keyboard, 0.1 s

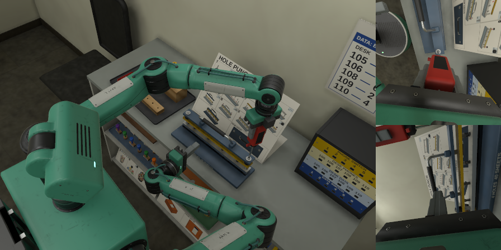R 63 988 701, 68 0 73, 0 100 0, 0. L 271 874 682, 0 100 0, 90 -1 44, 42. Base. Camera 1151, 3 78 63, 100 -3 0

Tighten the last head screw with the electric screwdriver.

L> x10
